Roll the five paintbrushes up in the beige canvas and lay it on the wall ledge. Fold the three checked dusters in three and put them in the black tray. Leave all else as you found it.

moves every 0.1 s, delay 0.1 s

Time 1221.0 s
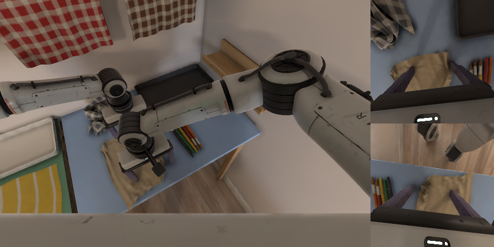C556 R472641299501600500412501452118e541546303 L452641335501600501588499548119e394551290 E500556

R497502498 L496503498
R498502499
hold
L499503499
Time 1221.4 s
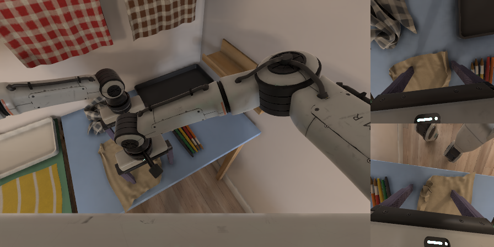C555 R471641298501600500412501452127e540546303 L450641334501600500588499548126e393551290 E500556

hold
L499502499
R500500501 L499501499
R500498501 L499498499
R500493500 L499494499
R501489500500500500500 L499490499
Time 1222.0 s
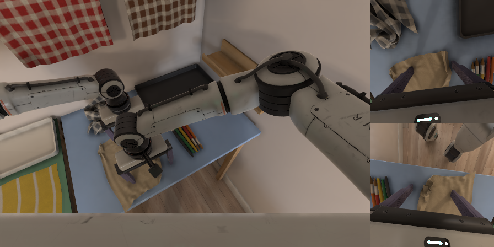C556 R471641298501600500412501452127e540546303 L450641334501600500588499548127e393551289 E500556

R501488500 L497488497
R501488501500501500494 L494487494500500500497
R503490501500502500500 L489489489
R505494501500502500489 L484492484500500500493
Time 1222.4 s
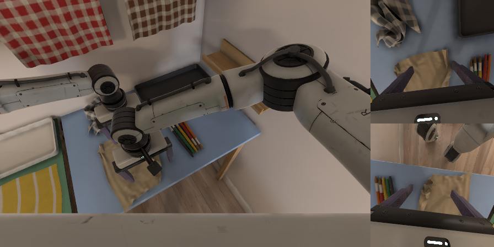C556 R471636298501600500412501453127e541543303 L449636332501600501588498548127e390549287 E500556

R506496501500503500500 L481495481
R506497502500504500486 L478496479500500501497
R506498502500504500500 L477496477
R507498502500504500495 L477496477499500500497
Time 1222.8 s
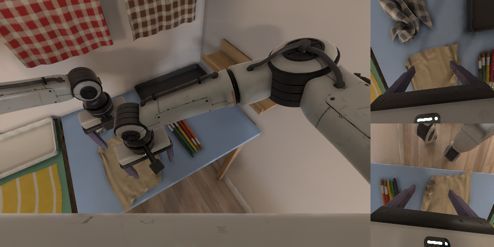C556 R473634298501600500410501457110e544542304 L441633324501600502588498548117e381546280 E500556

R507498502500504500500 L477496478
R506498502500504500494 L478496478499501500496
R506498502500504500500 L481497477
R505499502500503500500 L485498476499500501500
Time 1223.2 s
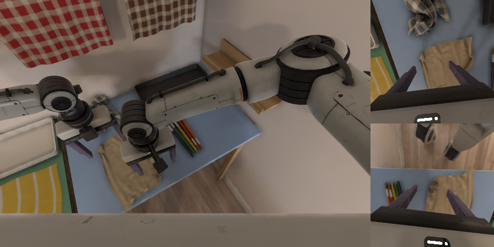C556 R476633299501600500407501462100e547541305 L430631314501600501588499548110e373544268 E500556

R504500501500502500500 L491500475
R502501500 L497502475499500501495e493495487
R501502500 L503503474
R500503500 L506504474
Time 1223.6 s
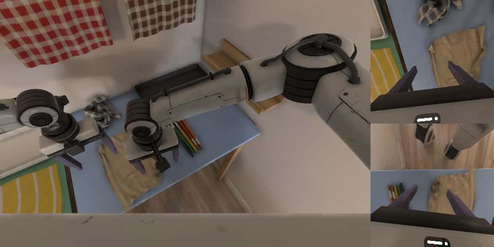C556 R478632300501600500406501466100e549541305 L426631303500600500588500548105e368542260 E500556

R500503500 L507505473
R500503500 L507505474500500500495
R500504500 L507505476
R500505500 L506506479499500501500
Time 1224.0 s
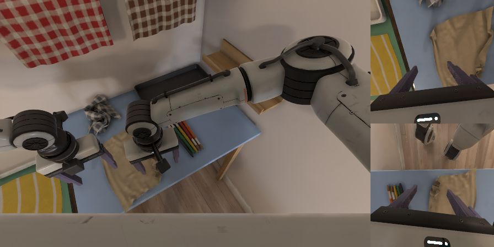C556 R478634300501600500406501466100e548542305 L429633292500600501588500548100e367542256 E500556

R500505500e500499500 L504508486
R501506500 L503509492
R500507500 L501510496
R499508500 L500511498
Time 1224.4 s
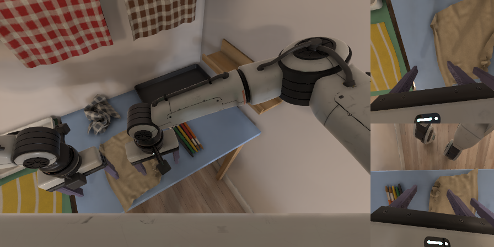C556 R478636300501600500406501466100e548542305 L431636285499600500588501548100e367544256 E500556

R500508500 L500511500
R500507500 L500509500
R500504500 L500506500
R500502500 L500503500
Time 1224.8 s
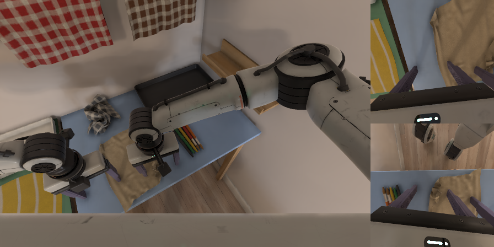C556 R478639300501600500406501466100e547544304 L431641285499600500588501548100e367546257 E500556

hold
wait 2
L500502500
L500503500
hold
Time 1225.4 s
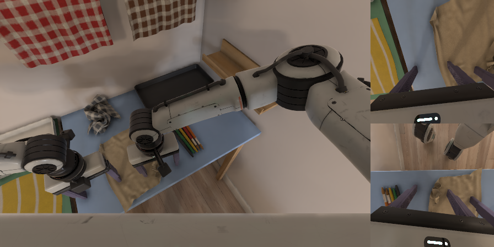C556 R478640300501600500406501466100e547545304 L431641285499600500588501548099e367546257 E500556

L499503500
hold
hold
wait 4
R500501499500504500500 L499503500
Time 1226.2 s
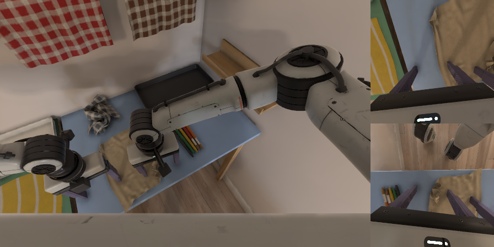C555 R478640300501600500406501466100e547545305 L431641285500600500588500548099e367546256 E500556

R499502498500508500500
R499502498500509500500
R499502498500508500500
R499502498500508499500
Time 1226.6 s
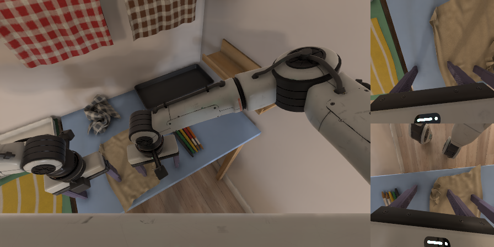C555 R478640299501600501403501475100e547545304 L431641285500600500588500548099e367546256 E500556

R499501498500508499500
R500501499499505500500
R501501500499502500497
R503500501500500500500
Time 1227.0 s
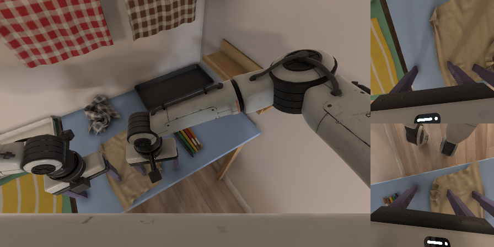C555 R478641298502600500401502485100e546546304 L431641285500600500588500548099e367546256 E500556

R505500501500500500495
R507500502500500500500
R508500501
R508500501e507494502
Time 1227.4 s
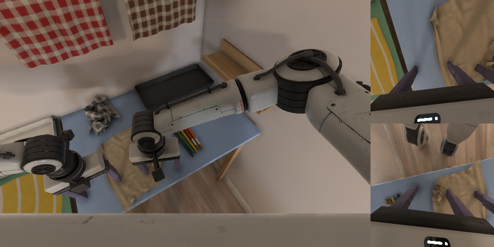C555 R480641299502600500401501485095e548546304 L431641285500600500588500548099e367546256 E500556

R508500502500500500495e505496501
R507500501e507498501
R507500501500500500497
R508500502 L499504500
